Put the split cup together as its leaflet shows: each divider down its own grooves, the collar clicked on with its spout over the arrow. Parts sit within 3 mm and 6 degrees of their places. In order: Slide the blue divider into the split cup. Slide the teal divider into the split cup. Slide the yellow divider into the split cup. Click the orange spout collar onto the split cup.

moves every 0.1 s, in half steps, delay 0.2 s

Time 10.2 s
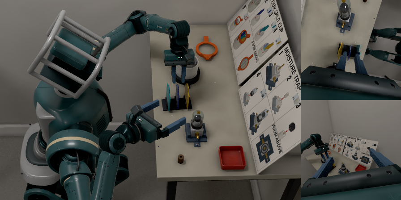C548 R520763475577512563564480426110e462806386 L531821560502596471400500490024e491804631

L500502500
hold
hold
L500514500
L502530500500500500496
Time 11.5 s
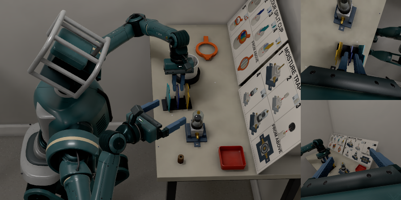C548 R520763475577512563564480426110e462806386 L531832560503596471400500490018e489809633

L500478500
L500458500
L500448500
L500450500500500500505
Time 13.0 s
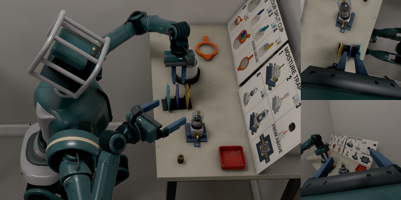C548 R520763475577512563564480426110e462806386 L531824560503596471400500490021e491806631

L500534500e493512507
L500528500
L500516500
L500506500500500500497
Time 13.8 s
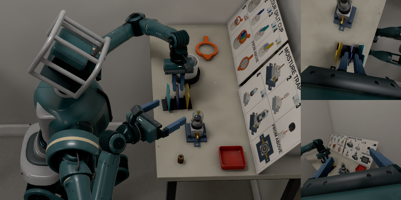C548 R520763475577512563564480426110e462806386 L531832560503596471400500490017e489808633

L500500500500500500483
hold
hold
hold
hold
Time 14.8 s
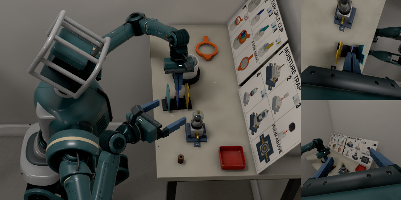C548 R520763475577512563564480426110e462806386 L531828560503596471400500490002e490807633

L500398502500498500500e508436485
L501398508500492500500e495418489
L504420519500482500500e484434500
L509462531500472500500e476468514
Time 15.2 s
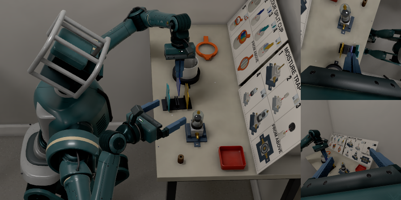C548 R520763475577512563564480426110e462806386 L531808561503596471401500488002e491794630

L512492539500464500500
L511502543500462500500
L509500543500462500500
L510500541500462500500
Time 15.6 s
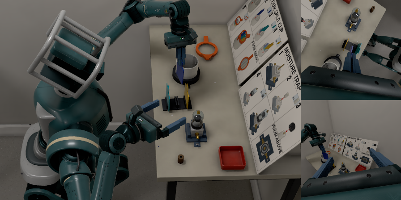C548 R520763475577512563564480426110e462806386 L533803569510596473407500464002e486790633

L512500541500464500500
L512500541502464500500
L509500543502462500500
L509502543500462500500
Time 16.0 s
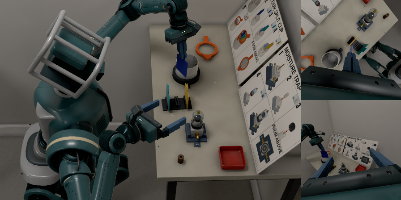C548 R520763475577512563564480426110e462806386 L536803578518596477421500439002e481790637

L509502543500462500500
L509500543502462500500
L509500543502464500500
L511500543500464500500
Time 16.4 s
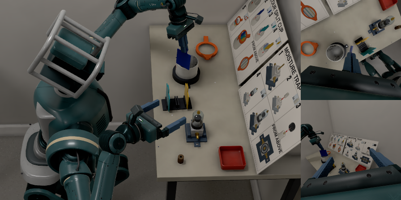C548 R520763475577512563564480426110e462806386 L538803588523596483442500419002e477791640

L509500543500462500500
L509500543500462500500
L509500543500462500500
L507500543500462500500
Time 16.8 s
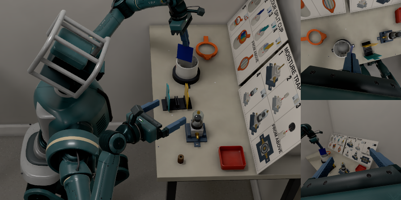C548 R520763475577512563564480426110e461806386 L540803597527596490467500406002e475791641

L507500543502464500500
L509500543502464500500
L508512537500468500500
L503532525500478500500
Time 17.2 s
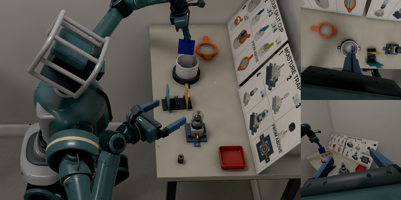C548 R520763475577512563564480426110e461806386 L542803607529596498494500400002e473791642

L501536512502490500500
L502524504
L500510500500500500500
L500504500e496498502
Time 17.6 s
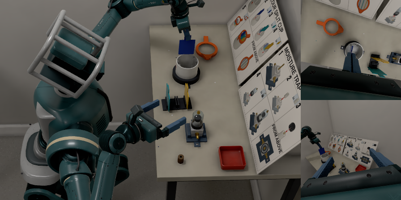C548 R520763475577512563564480426110e462806386 L542809610529596502505500400002e471794644

Le494492501
hold
hold
hold
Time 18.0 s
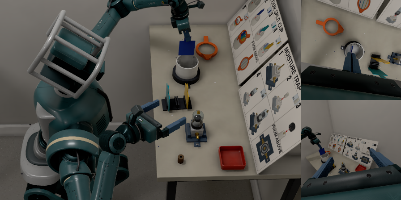C548 R520763475577512563564480426110e462806386 L542809610529596502505500400002e470793644

L504508500500502500500
L508516503500504500500
L508522503
L504524500
L500532500
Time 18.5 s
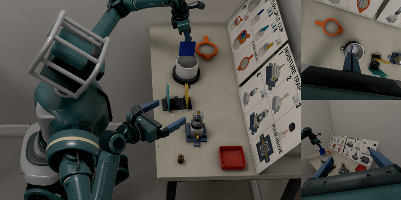C548 R520763475577512563564480426110e462806386 L544812610529596501503500400002e470794645

L500542500
L500560500
L500572500
L500564502
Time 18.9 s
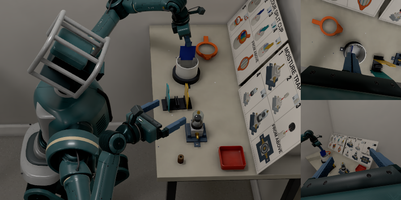C548 R520763475577512563564480426110e462806386 L544820610529596501503500400002e468798646

L500542500
L500524500
L500512500500500500512
hold
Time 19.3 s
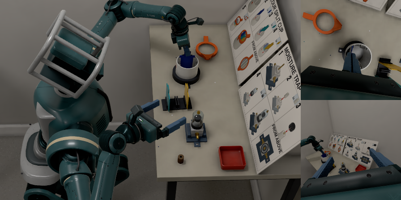C548 R520763475577512563564480426110e462806386 L544832610529596501503500400002e466801647

hold
hold
hold
hold
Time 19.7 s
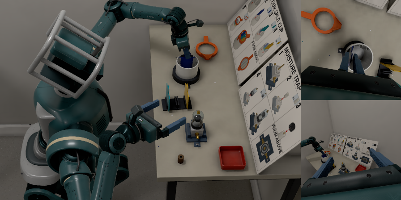C548 R520763475577512563564480426110e462806386 L544833610529596501503500400014e466801647

L500476500
L498450500500504500500
L497438494500518500500
L496442485500530500500
L491464473500534500500
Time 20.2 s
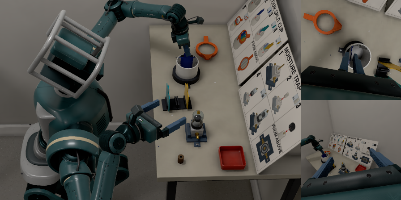C548 R520763475577512563564480426110e462806386 L544826610529596500500500400014e467799647

L486486460500536500503
L483498456500538500500
L481502454500536500500
L481502452498536500500
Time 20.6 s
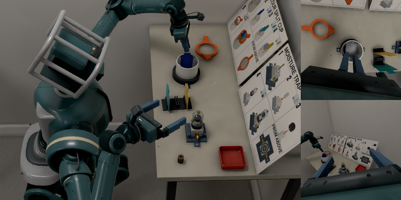C548 R520763475577512563564480426110e462806386 L541819604528596493473500404017e469798646

L481502452498536500500e504492496
L481502452500538500500e509494495
L481500452500538500500e513498493
L481502452500536500503
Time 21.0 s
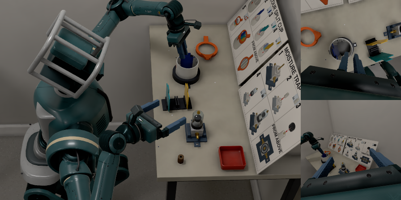C548 R520763475577512563564480426110e462806386 L537820593525596485448500414017e470797645

L481502454500536500500
L481502454498536500500
L479502451498536500500
L479502453500536500500
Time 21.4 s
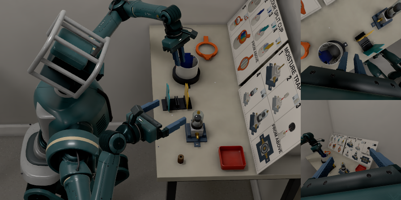C548 R520763475577512563564480426110e462806386 L533820583520596479426500432020e473797644

L479502453500538500500
L481502454500538500503
L481502454500536502500
L479502453500536502500
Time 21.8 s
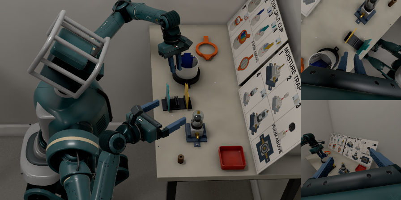C548 R520763475577512563564480426110e462806386 L528820572513596474410500456020e478797641

L481502456500536500500
L484502462498530500500
L487500470498522500500e513494489
L492500483500514500500
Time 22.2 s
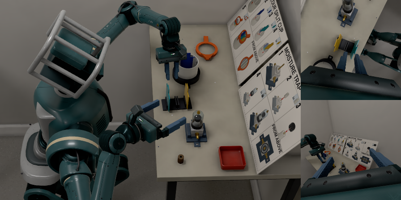C548 R520763475577512563564480426110e462806386 L524821563506596472402500481023e483797637

L495500491
L498500498500502500500
L500500500
hold
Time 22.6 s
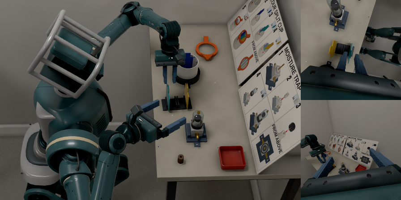C548 R520763475577512563564480426110e461806386 L522821559503596471401500490023e485796636

hold
hold
L498514500
L496530500500500500497
L498538500
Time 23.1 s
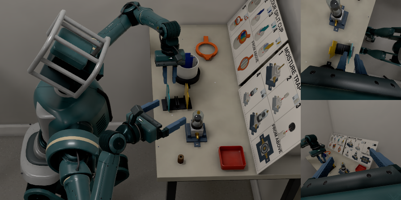C548 R520763475577512563564480426110e461806386 L522822559503596471400500490023e484797636

L498540500500502500496
L500536500
L500528500
L500514500
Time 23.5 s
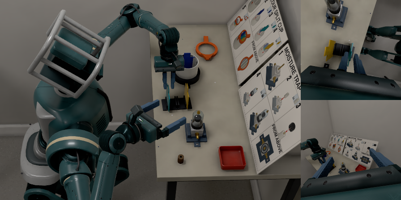C548 R520763475577512563564480426110e461806386 L521830559503596471400500491018e483801637

L500504500
hold
hold
L500500500500500500482
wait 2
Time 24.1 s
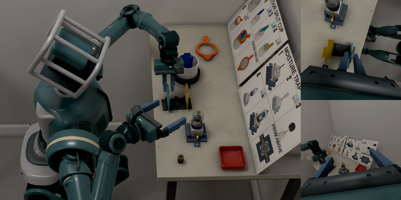C548 R520763475577512563564480426110e461806386 L521832559503596471400500491018e483801638

hold
hold
hold
L500488500
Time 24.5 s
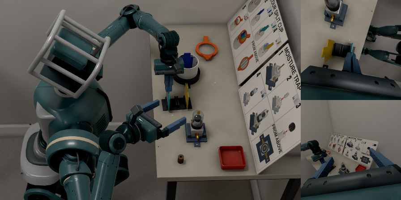C548 R520763475577512563564480426110e461806386 L521832559503596471400500491002e483801638

L500464500
L500434500
L500410500
L502396502500498500500e510450481
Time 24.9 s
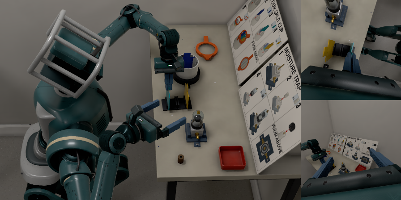C548 R520763475577512563564480426110e461806386 L521827559503596471400500491002e484798636

L503396506500494500500e506446481
L506420515500484500500
L515460528500472500500
L520490536500466500500
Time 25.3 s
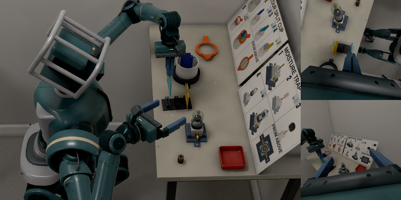C548 R520763475577512563564480426110e462806386 L522805560504596471401500487002e485788633

L520500538500462500500
L520500538500462500500
L520500538500462500500
L520502538500462500500
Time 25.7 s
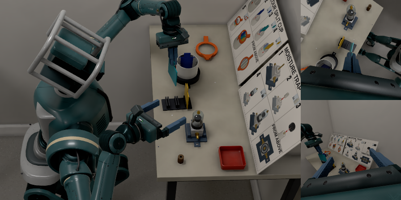C548 R520763475577512563564480426110e462806386 L526802568511596473408500462002e482788636

L520502538500464500500
L520500538502464500500
L520500538502462500500
L520500540500462500500
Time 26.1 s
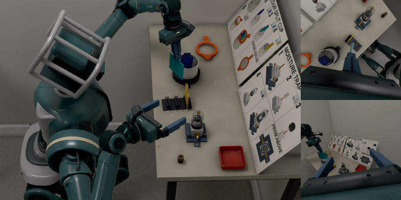C548 R520763475577512563564480426110e462806386 L531802576518596477422500438002e478789638

L518500540500464500500
L518500538500464500500
L520500538500462500500
L520500540500462500500
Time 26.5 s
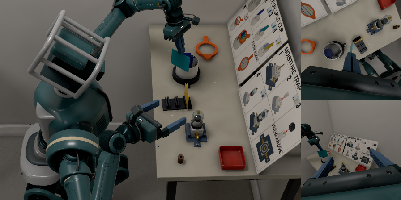C548 R520763475577512563564480426110e462806386 L535802585524596483442500418002e476789640

L518500540502464500500e489494505
L518500538502464500500
L518500538500462500500
L518502540500462500500
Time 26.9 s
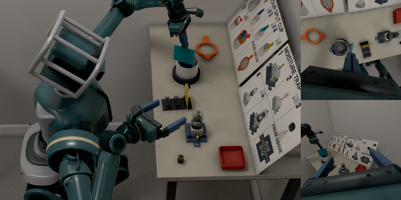C548 R520763475577512563564480426110e461806386 L539802594528596491468500405002e474788641

L518500540500464500500
L514510534502470500500
L510532521502480500500
L505538511500488500500
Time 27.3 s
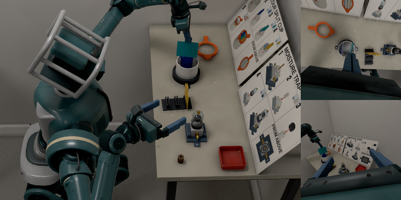C548 R520763475577512563564480426110e461806386 L543803602529596498495500400002e474789641

L502524504
L500508500
L500502500
L500502500
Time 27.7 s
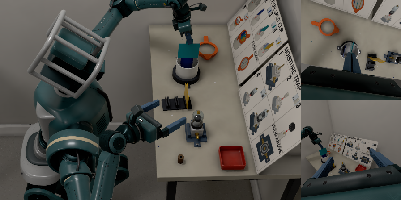C548 R520763475577512563564480426110e461806386 L544809604529596501503500400002e473791642

hold
hold
hold
L500508502
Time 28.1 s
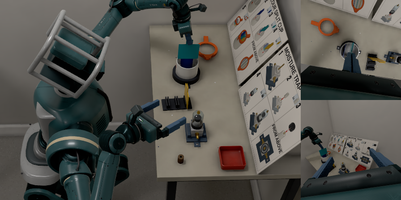C548 R520763475577512563564480426110e461806386 L544809604529596500502500400002e473791642

L500516502
L500520502
L500518500
L500520500
L500524500
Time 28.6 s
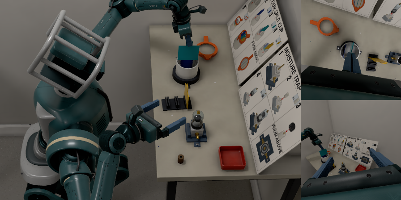C548 R520763475577512563564480426110e461806386 L544812605529596500502500400002e472793643

L500538500
L500552500
L500560500
L500560500
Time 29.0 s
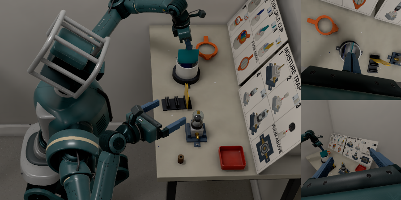C548 R520763475577512563564480426110e461806386 L544819605529596500502500400002e470796645

L500550500
L500534500e494504503
L500518500
L500508500502500498512
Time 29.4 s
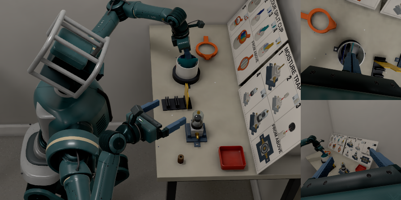C548 R520763475577512563564480426110e461806386 L544831605529596500502500400002e468799646

hold
hold
hold
hold
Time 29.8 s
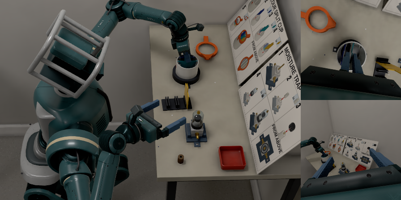C548 R520763475577512563564480426110e461806386 L544833605530596501502501400014e468799646

hold
L500476500500502500500
L500450500500506500500
L501438494500516500500
L499442488500528500500
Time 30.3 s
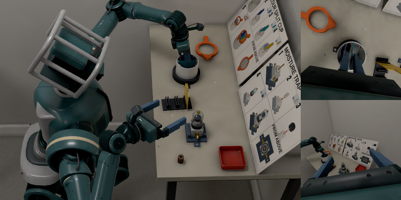C548 R520763475577512563564480426110e461806386 L544829605530596501501500400014e469798646

L498460478500536500500
L499484468500536500503
L498498462500536500500
L499502458498536500500
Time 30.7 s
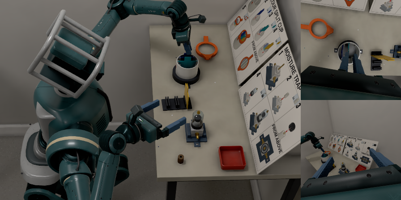C548 R520763475577512563564480426110e461806386 L544819601529596495480501402015e471795644

L499502458498538500500
L498502460500536500500
L496502459500536500500e515494490
L496502459500536500503e515494490
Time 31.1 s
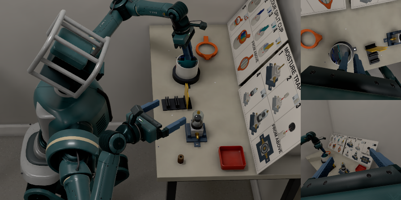C548 R520763475577512563564480426110e461806386 L543819592526595486453500412017e474796643

L498502460500536500500e519498488
L498502460498538500500e519500488
L496502459498538500500
L496502461500536500500
